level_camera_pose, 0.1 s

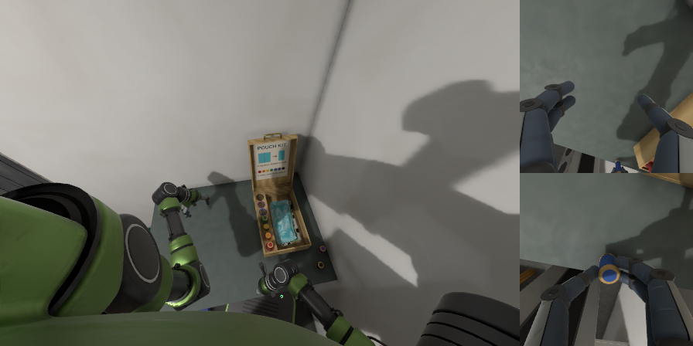R 35 967 49, 0 100 0, 89 0 46, 20, tips 0 -17 145, 12 20 146, -12 20 147. L -315 849 380, 0 100 0, 82 0 57, 89, tips 0 53 146, 12 -53 147, -12 -52 147. Base. Camera 1016, 0 82 58, 100 0 0
R509742262500600500589500546020t500500500i500500500m500500500 L421712345500600500582500557089t500500500i500500500m500500500 B500500500

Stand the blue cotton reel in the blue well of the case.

R509735263500600500589500546006t500510496i500492498m500490497
